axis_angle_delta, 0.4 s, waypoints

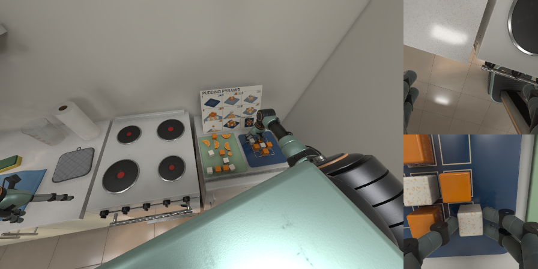R 438 -540 45, 0 0 -100, 27 96 0, 29, tips 0 -24 146, 12 22 146, -12 23 146. L 419 457 244, 0 0 -100, 0 -100 0, 126, tips 0 75 145, 12 -74 147, -12 -74 147. Base. Head -24 54. Camera 120 -30 790, 54 -24 -81, -41 -91 0

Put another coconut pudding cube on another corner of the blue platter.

right position: 0.1 0.3 1.0; rotation: -0.97 0.24 0.00 12.4; gripper: 3.5; thumb: 0.0 -0.3 0.0; index: 0.0 0.4 0.0; middle: 0.0 0.3 0.0
left position: 0.0 0.0 0.0
base: 0.0 0.0 0.0
